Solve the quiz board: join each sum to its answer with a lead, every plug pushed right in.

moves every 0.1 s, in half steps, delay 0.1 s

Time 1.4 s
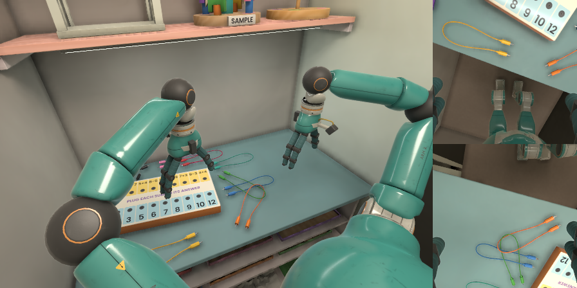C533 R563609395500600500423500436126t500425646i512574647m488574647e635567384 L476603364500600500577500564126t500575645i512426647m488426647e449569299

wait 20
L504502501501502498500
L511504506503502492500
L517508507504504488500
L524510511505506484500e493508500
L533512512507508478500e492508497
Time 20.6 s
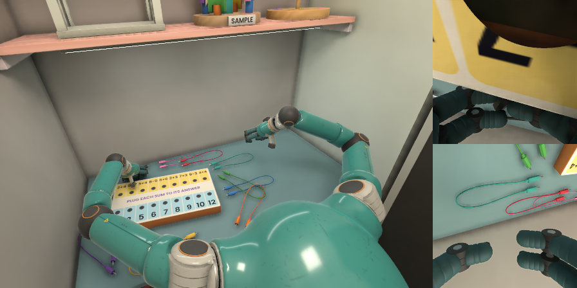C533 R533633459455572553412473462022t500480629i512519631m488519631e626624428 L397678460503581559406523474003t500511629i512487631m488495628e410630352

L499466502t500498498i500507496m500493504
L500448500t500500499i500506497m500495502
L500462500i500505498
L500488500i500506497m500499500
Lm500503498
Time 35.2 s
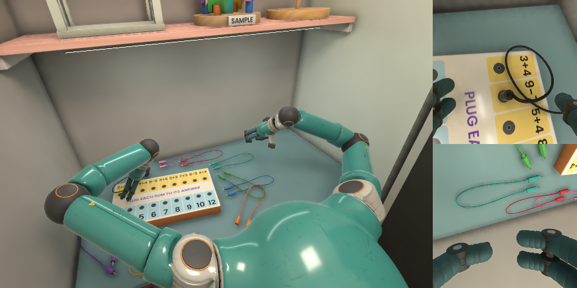C533 R533633459455572553412473462022t500480629i512519631m488519631e626624428 L406655419446583518499479598108t500563646i512439646m488439646e408599341

L534444475e504472489
L531440469e502476484
L528444466e501478481
L521458469
L514470475
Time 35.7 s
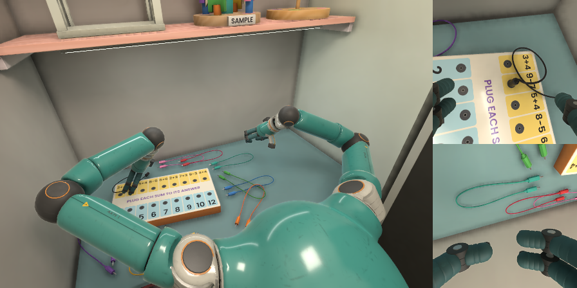C533 R533633459455572553412473462022t500480629i512519631m488519631e626624428 L414640412446582518499478598108t500563646i512439646m488439646e409593337

L506486485
hold
hold
hold
L498500510507492494500t500490499i500509500m500509500
L497500525513482488500t500487499i500513500m500513500
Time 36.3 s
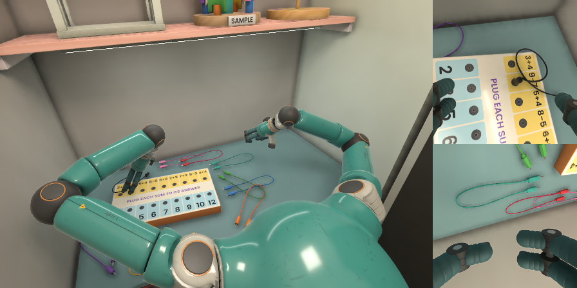C533 R533633459455572553411473462022t500480629i512519631m488519631e626624428 L415637409446583517499479598108t500563646i512439646m488439646e408592335

L493502546520470476500t500489500i500513500m500513500
L488504564528460468500t500494500i500513497m500513497
L485508576530454462500t500496501i500513492m500513492
L486512580528452462500t500496500i500514486m500514486
L487516583525450463500t500493497i500512488m500512488e518512548
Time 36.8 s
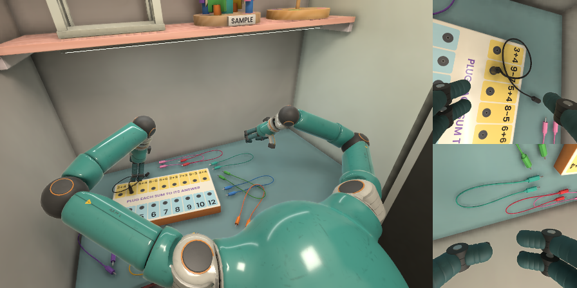C533 R533633459455572553411473462022t500480629i512519631m488519631e626624428 L413638423462590521463464586074t500550646i512459643m488459643e410594342

L487518583521450463500t500491492i500510492m500510492e522516554
L486522585519450462500t500491490i500510497m500510497e526522560
L485530582517448462500t500488487i500506499m500506499e531524564
L485538578513450462500t500489491i500505500m500505500
L486544574510452463500t500491495i500505500m500505500
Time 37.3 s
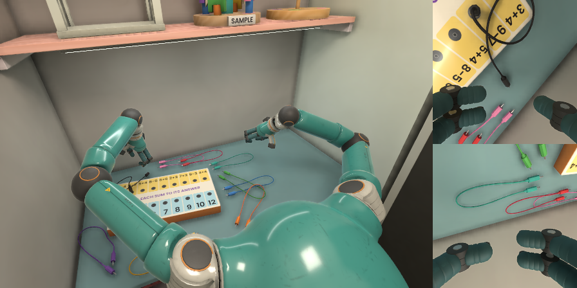C533 R533633459455572553411473462022t500480629i512519631m488519631e626624428 L410644446485596525417474549043t500536635i512476631m488475631e417599358

L490562565508452462500t500494498
L493580551504454463500t500495500m500503500
L496578533502466473500t500493500
L499560514503482488500t500495499i500502499m500502499
L497534503t500500499i500501500m500501500
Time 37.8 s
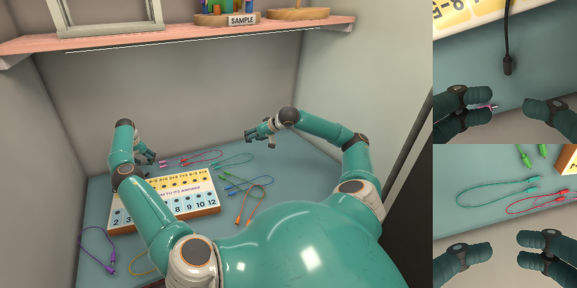C533 R533633459455572553411473462022t500480629i512519631m488519631e626624428 L408661462507596528401504509027t500524630i512480631m488480631e430612375

L496512499500498500500t500499499i500502499m500502499
Lt500495498i500505498m500505498
Lt500499500i500501500m500499500
Lt500499501i500498501m500498501
L498500499
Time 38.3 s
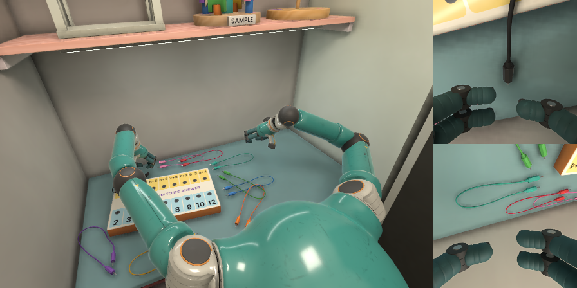C533 R533633459455572553412473462022t500480629i512519631m488519631e626624428 L408666462507595529400506506019t500519628i512484629m488484629e430615375

Lt500500501
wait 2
L500510500500492500500
L501518498498484499500
L499520497497476501500
L499518497497470501500
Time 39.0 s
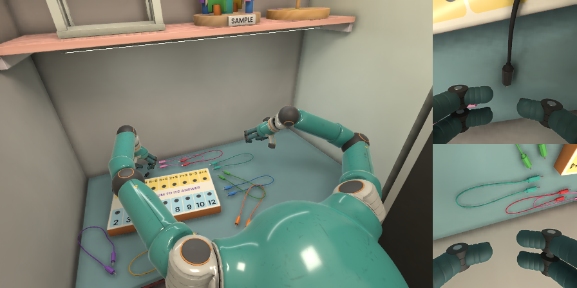C533 R533633459455572553412473462022t500480629i512519631m488519631e626624428 L408668462505596529400506500022t500520629i512481631m488481631e429616375

L499518497499470502500
L499518497500472500500e490496492
L500524496500474500500
L499526497500480500500
L498528499
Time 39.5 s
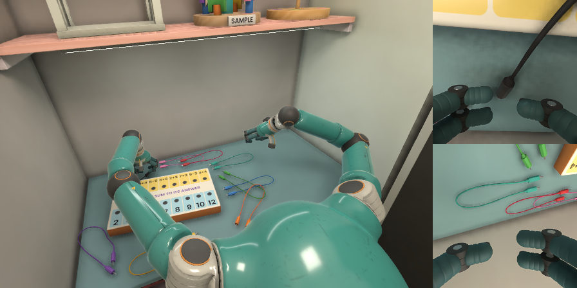C533 R533633459455572553411473462022t500480629i512519631m488519631e626624428 L408673461497596528404505473022t500520629i512481631m488481631e426616372

L500526500
L500516500
hold
hold
Lt500495500i500504500m500504500
Li500505500m500505500
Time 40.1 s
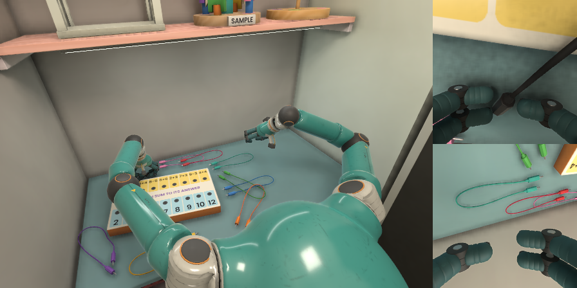C533 R533633459455572553411473462022t500480629i512519631m488519631e626624428 L407678461496596528405505470022t500520629i512481631m488481631e425618372

Lt500495500i500505500m500505500
Lt500497500i500505500m500505500
Lt500497500i500505500m500501500
Lt500497497i500504498m500504497
Lt500491493i500507495m500509494
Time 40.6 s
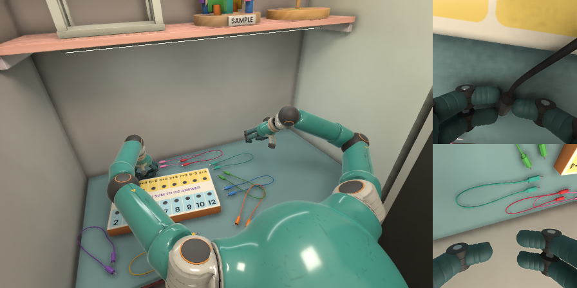C533 R533633459455572553412473462022t500480629i512519631m488519631e626624428 L407678461496596528405505470011t500515630i512487631m488486631e425618372

Lt500487490i500511492m500513492
Lt500488492
Lt500486492i500512493m500514493
Lt500490495i500509496m500512495
L500496500t500491496i500508497m500510496
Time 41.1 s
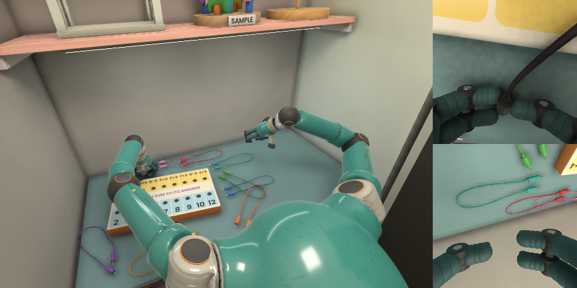C533 R533633459455572553411473462022t500480629i512519631m488519631e626624428 L407678461496596528405505470008t500513628i512489629m488487630e425618372

L500492500t500492496
L500488500i500507496
L500482500t500493496m500508496
L500464500i500506496
L500450500t500494497
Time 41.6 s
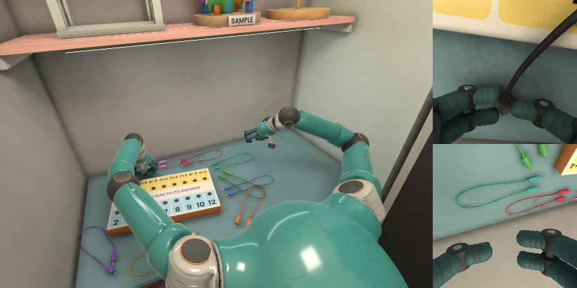C533 R533633459455572553411473462022t500480629i512519631m488519631e626624428 L407676461496596528405505470008t500513628i512489631m488487631e425617372

L500464500m500507496
hold
Lt500495497
hold
L500496500
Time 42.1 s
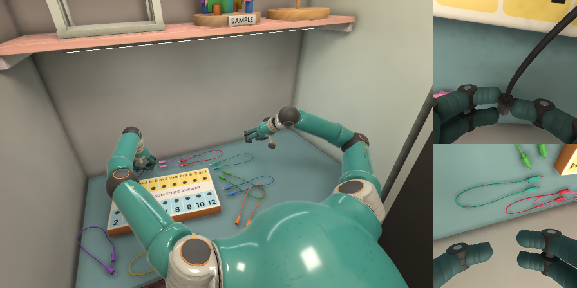C533 R533633459455572553411473462022t500480629i512519631m488519631e626624428 L407669461496596528405505470008t500513628i512489630m488487631e426614372

L501480498499500502500
L498458493499502504500
L496432477492510514500
L491412458483520526500e495440481
L488412437478526534500e485434466
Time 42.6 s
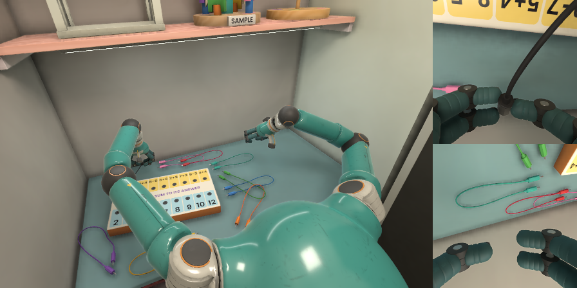C533 R533633459455572553412473462022t500480629i512519631m488519631e626624428 L407657458490596525403496475008t500513628i512489630m488488630e425609370

L484426421473530537500t500493497i500507496m500508496e477444454
L481444411468532537500m500509495e475454449
L480452404464532537500t500491496i500508495m500510495
L481462400460532536500t500490495i500509494m500510494
L480470398457532533500
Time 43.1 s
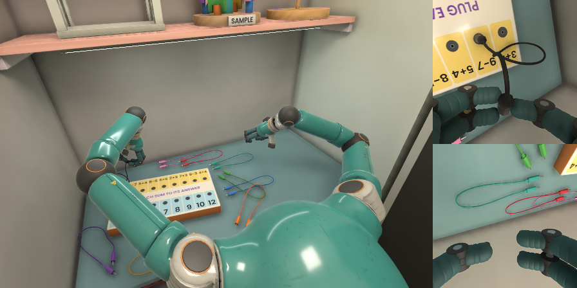C533 R533633459455572553412473462022t500480629i512519631m488519631e626624428 L401640433461592505409460510008t500513628i512489630m488488631e419594358

L478476397453530531500t500490495i500510494m500511494
L479482395452528530500
L480488398450526528500e487478456
L479494401447524525500e493474458
L480498404444522523500t500491496i500509495e492484465
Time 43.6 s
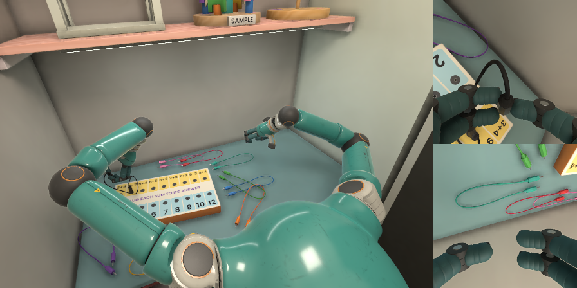C533 R533633459455572553412473462022t500480629i512519631m488519631e627624428 L395634405435574483431451553008t500513628i512489630m488488631e413589345

L482502415446520522500e497484475
L487506439457514516500e505478487
L492506465473506509500e509482499
L497504486486502503500
Li500508495
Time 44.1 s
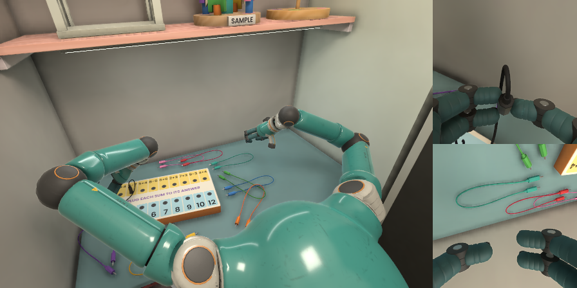C533 R533633459455572553411473462022t500480629i512519631m488519631e626624428 L391635387422554468446467577008t500513629i512489630m488488631e413584338

Lm500510494
hold
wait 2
L509500514498500493500
L520500527498500484500
L522500532496500477500
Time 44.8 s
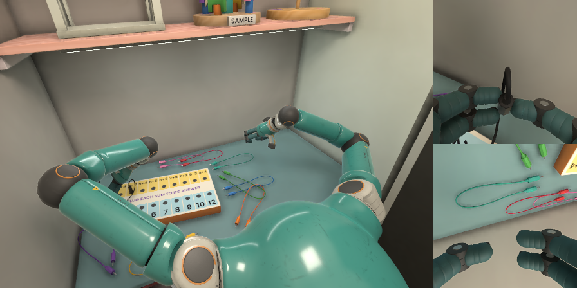C533 R533633459455572553411473462022t500480629i512519631m488519631e626624428 L392635388423555467445470578008t500513629i512489630m488488631e414583340

L519500529496500473500
L515504523495500470500
L509510514495500470500
L505520509495500470500
L502534505496500473500
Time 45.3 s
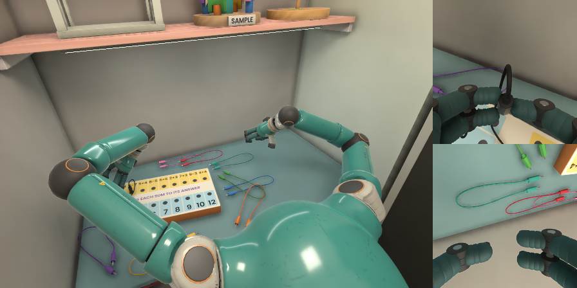C533 R533633459455572553411473462022t500480629i512519631m488519631e626624428 L397637395439571464440488579008t500513629i512489630m488488631e416584344

L499554504497500480500e495516507
L497572501498500489500e494520509
L500580500e494526510
L500580500e493530512
L500566500e497520512
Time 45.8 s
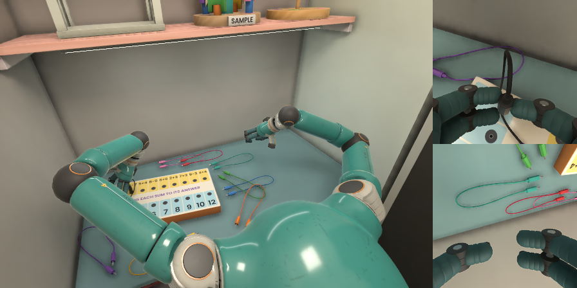C533 R533633459455572553412473462022t500480629i512519631m488519631e626624428 L397650396451579462439500579008t500513629i512489630m488488631e414589347

L500546500e498516510
L502524501e499510504
hold
hold
hold
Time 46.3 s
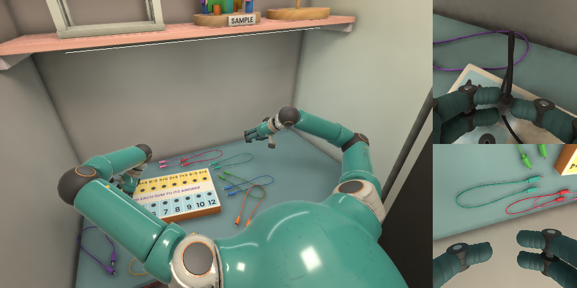C533 R533633459455572553411473462022t500480629i512519631m488519631e626624428 L397664396451579462439500579008t500513629i512489630m488488631e414593349

hold
hold
hold
L500498500
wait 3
L493504497
L484508496
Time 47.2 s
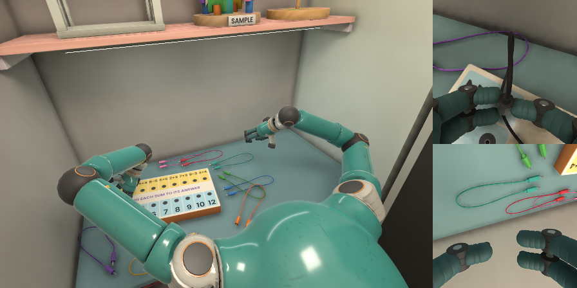C533 R533633459455572553411473462022t500480629i512519631m488519631e626624428 L397663396451579462439500579008t500513629i512489630m488488631e414593349

L480506503
L476502512
L476500518
L479500515t500492497m500511494
L497500503
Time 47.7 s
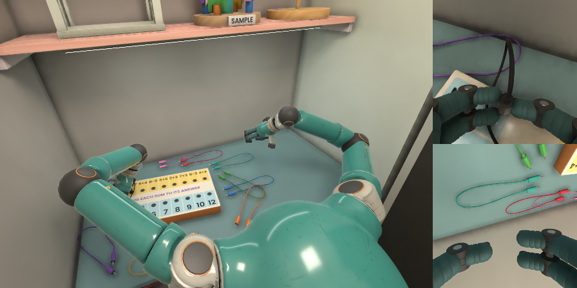C533 R533633459455572553411473462022t500480629i512519631m488519631e626624428 L392664398451579462439500579008t500513629i512489630m488488631e414594350

L512500492
L520500486
L520500486
L515500489
L509498493
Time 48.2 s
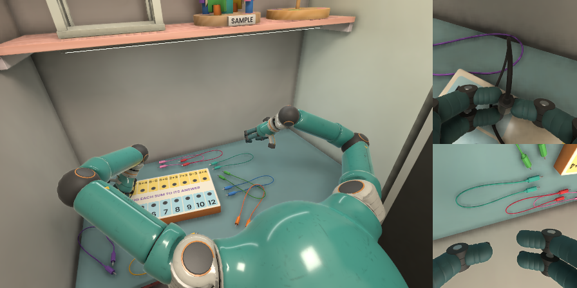C533 R533633459455572553412473462022t500480629i512519631m488519631e626624428 L394664396451579463439500579008t500514629i512489630m488488631e413594348

L505502498
L503506499
L500508500
L500506500
L500504500
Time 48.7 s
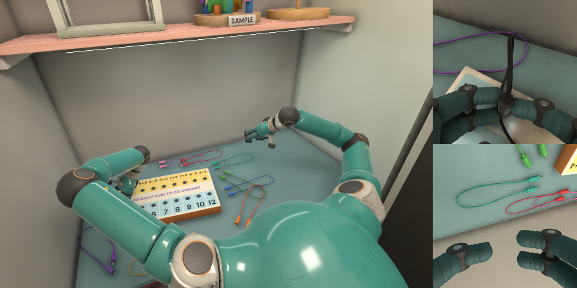C533 R533633459455572553411473462022t500480629i512519631m488519631e626624428 L396665395451579462439500579008t500514629i512489630m488488631e413594348

hold
hold
L502502501499500502500t500490495i500509495m500511493
L504502501499500504500t500486492i500512493m500515490
L504504501500500500500t500485492
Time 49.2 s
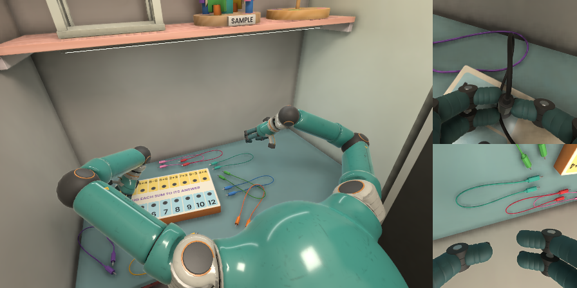C533 R533633459455572553411473462022t500480629i512519631m488519631e626624428 L396665395450578462439499579008t500513629i512489630m488488631e413594348

L504506501503500493500i500513493m500516490
L502506501504500491500t500485491
L502504501504500491500t500484490i500513492m500513493
L503506499503500488500i500515492m500504500
L503506499503500488500
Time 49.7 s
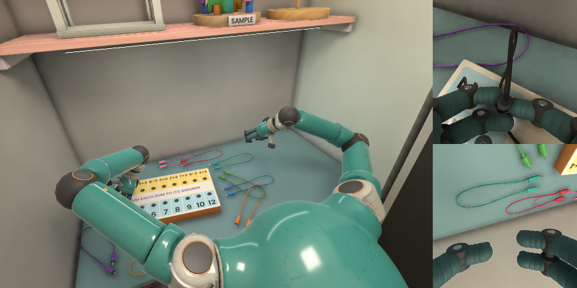C533 R533633459455572553412473462022t500480629i512519631m488519631e626624428 L397666396455582465439501579000t500512629i512489631m488501623e412595348

hold
hold
L501504496504500501500e498494493
L501506496508500501500e497492490
L501512498
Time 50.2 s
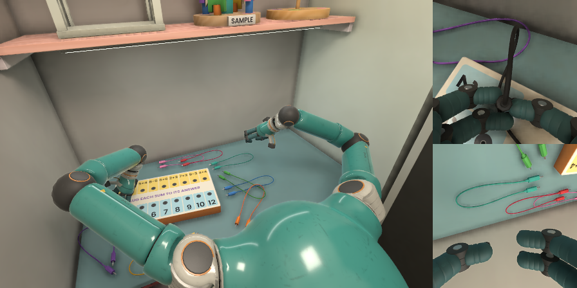C533 R533633459455572553411473462022t500480629i512519631m488519631e626624428 L397667396458584467439501579000t500512629i512489631m488501624e412594346

L501518498
L501522498
L501524496t500487493i500515491
Lt500486493i500517490m500503500
Lt500489495i500513493m500502501
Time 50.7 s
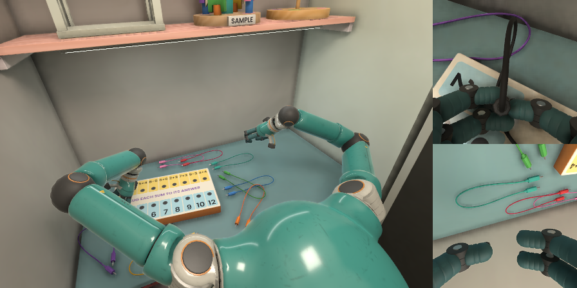C533 R533633459455572553411473462022t500480629i512519631m488519631e626624428 L396670396458585469439498579000t500510628i512490631m488501623e411595345

L505502498t500496498i500505498m500501500
L503498497t500501500i500499500m500499500
L503494497t500502499i500498499m500497499
L503488499t500503499i500497499m500496500
L502480501t500503499i500496499m500495500
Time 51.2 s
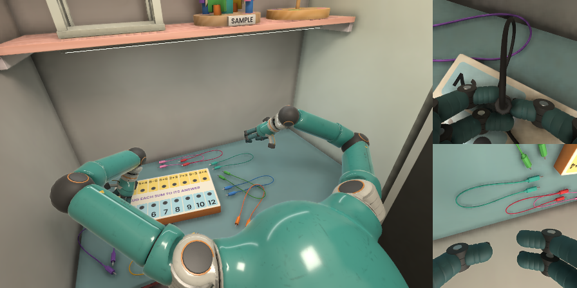C533 R533633459455572553411473462022t500480629i512519631m488519631e626624428 L397669396458585468439499579003t500514629i512488632m488500623e411595345

L502474501500502506500t500512500i500488499m500482504
L505476498503502525500t500518501i500485499m500477505
L509480495506504545500t500512501m500480505
L509482493506506556500i500494500m500487504
L509484493507504554500m500493502e520490531
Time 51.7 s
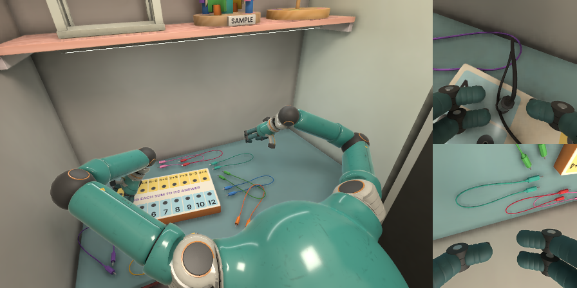C533 R533633459455572553411473462022t500480629i512519631m488519631e626624428 L398662395438574472443483580037t500529629i512473630m488477629e412592345

L505490498504502534500
hold
hold
hold
hold
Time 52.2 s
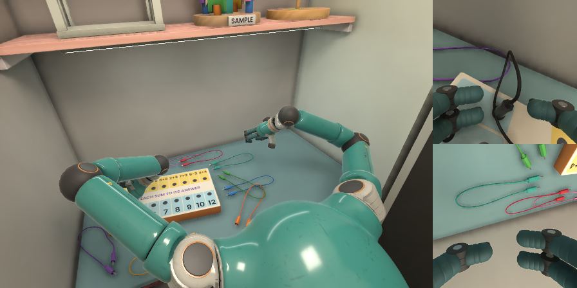C533 R533633459455572553412473462022t500480629i512519631m488519631e627624428 L398660395424560474449470581040t500530629i512472631m488472630e415591350

hold
L497504501506500485500t500494500i500505500m500505500
L496508505509500471500
L493508506511500468500t500495500i500505500
L495508507511500468500t500497500i500505500m500505500
L495508507509500465500i500504500
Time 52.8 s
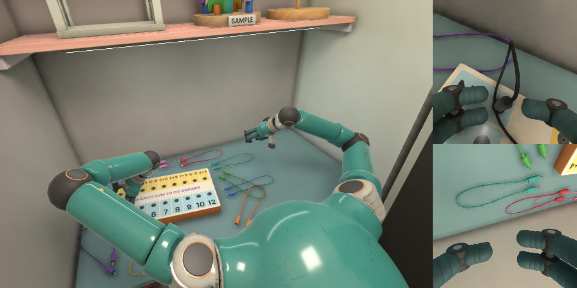C533 R533633459455572553412473462022t500480629i512519631m488519631e627624428 L398662396438575479443476579030t500524629i512477630m488477630e412591344

L495510507509500467500t500498500i500503500
L497518503507500481500t500497500
L499522502t500498499i500503499m500503499
L500516500t500498500i500501500m500501500
Lt500498499i500503499m500503499
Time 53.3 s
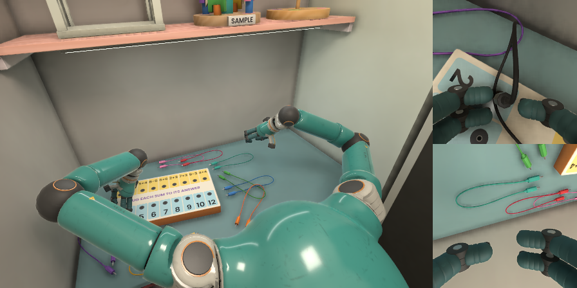C533 R533633459455572553411473462022t500480629i512519631m488519631e627624428 L397667397453587483439482577022t500521629i512482630m488481630e409593338

Lt500500501i500499501m500499501
Lt500497501i500503501m500503501
Lt500496501i500504501m500504501
Lt500495500i500505500m500505500
Lt500496500i500505500m500505500
Lt500496500i500506500m500505500
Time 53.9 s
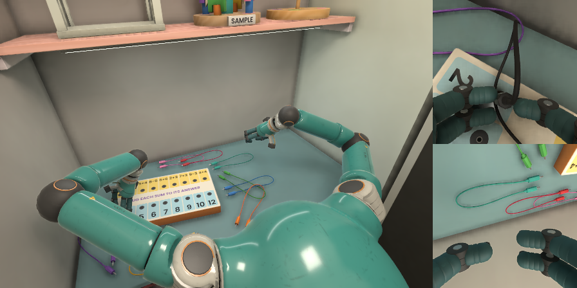C533 R533633459455572553411473462022t500480629i512519631m488519631e627624428 L397667397453586483440482578014t500516630i512485631m488486631e409594338

Lt500497500i500500499m500505500
Lt500501499i500499499m500505500
Lt500502499m500505500
Lt500500499i500501500m500500499
Lt500493496i500506497m500503497
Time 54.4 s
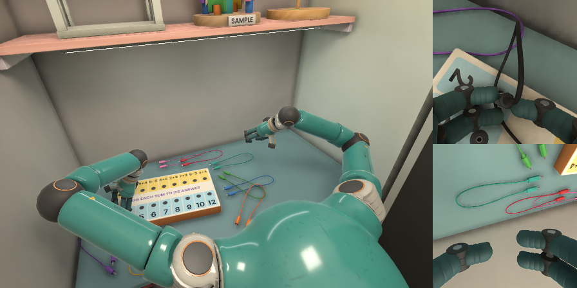C533 R533633459455572553412473462022t500480629i512519631m488519631e627624428 L397667397453586483440482578008t500514630i512486631m488492631e409593338

Lt500487492i500511494m500508494
Lt500486492i500512493m500509494
Lt500489493i500513492m500507496
Lt500490495i500514493m500503500
Lt500494497i500512495m500499502
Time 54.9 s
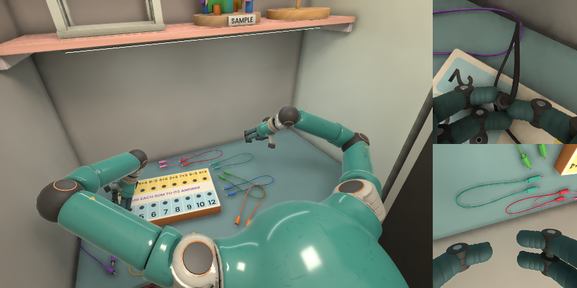C533 R533633459455572553412473462022t500480629i512519631m488519631e627624428 L397667397453586483440482578000t500510628i512486631m488500625e409593338

Lt500495498i500510495m500498502
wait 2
L500498500
L500494500t500493496i500512494m500502499
hold
Lt500491495i500514493m500503499
Lt500490494i500515492m500503498
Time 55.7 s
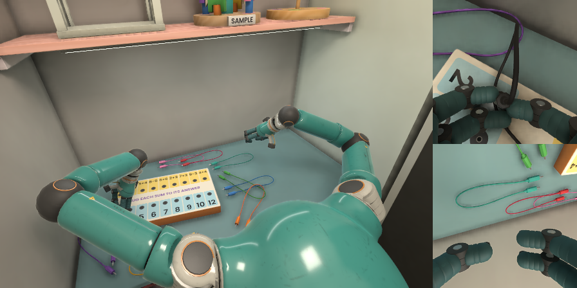C533 R533633459455572553411473462022t500480629i512519631m488519631e627624428 L397666397453586483440482578000t500510628i512486632m488499627e409593338

Lt500489493i500516491m500504498
L500498500t500489493i500517490m500504498
L500496500t500490494i500516491m500503498
L500494500
Lt500488492i500518489m500504497
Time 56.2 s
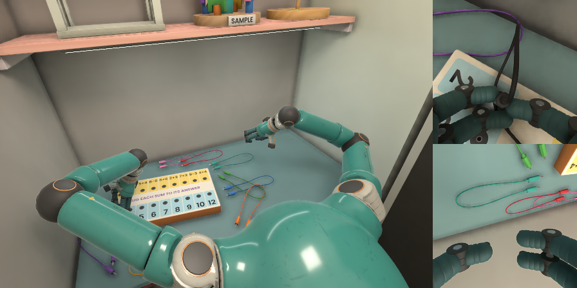C533 R533633459455572553411473462022t500480629i512519631m488519631e627624428 L397666397453586483440482578000t500510629i512486632m488501627e409593338

Lt500487491i500519488m500505496
Lt500486491i500520488m500506496
Lt500485491
Lm500506496
L500498500t500489493i500519489m500504497
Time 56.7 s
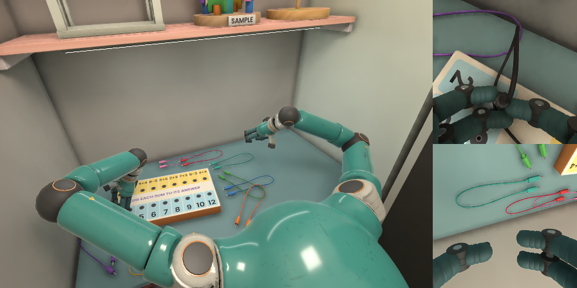C533 R533633459455572553411473462022t500480629i512519631m488519631e627624428 L397666397453586483440482578000t500509629i512486632m488501627e409593338

L499498502499500502500t500492496i500516491m500502499
L499498502498500510500t500495497i500514492m500500499
L501498503496500516500t500493496i500516491m500501499
L501498503495500517500t500491494i500517490m500503498e512494524
L502498501494500521500t500489493i500518489m500504497
